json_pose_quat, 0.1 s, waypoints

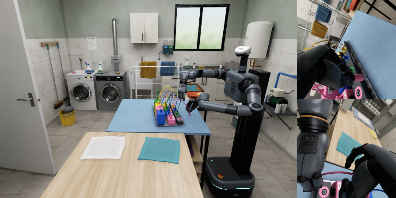R 610 158 227, 0 1 -100, 38 92 1, 14, tips 17 26 108, 26 67 109, 6 44 75, -13 40 67. L 548 164 131, 43 -17 -89, 4 99 -16, 0, tips 17 -37 125, 24 -51 125, 6 -50 125, -13 -48 121. Base. Camera 956 1526 736, -4 -94 -34, -100 4 0
{"right": {"position": [0.610, 0.158, 0.227], "rotation": [0.001, 0.196, 0.981, 0.006], "gripper": 0.014, "thumb": [0.017, 0.026, 0.108], "index": [0.026, 0.067, 0.109], "middle": [0.006, 0.044, 0.075], "ring": [-0.013, 0.040, 0.067]}, "left": {"position": [0.548, 0.164, 0.131], "rotation": [0.219, 0.003, 0.972, -0.085], "gripper": 0.000, "thumb": [0.017, -0.037, 0.125], "index": [0.024, -0.051, 0.125], "middle": [0.006, -0.050, 0.125], "ring": [-0.013, -0.048, 0.121]}, "base": [0.000, 0.000, 0.000]}

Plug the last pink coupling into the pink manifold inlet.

{"right": {"position": [0.611, 0.166, 0.227], "rotation": [-0.004, 0.196, 0.979, 0.063], "gripper": 0.028, "thumb": [0.017, 0.014, 0.110], "index": [0.027, 0.079, 0.110], "middle": [0.006, 0.044, 0.074], "ring": [-0.013, 0.040, 0.066]}, "left": {"position": [0.549, 0.164, 0.131], "rotation": [0.226, 0.004, 0.970, -0.087], "thumb": [0.018, -0.050, 0.121], "index": [0.023, -0.043, 0.122], "middle": [0.006, -0.045, 0.123]}}
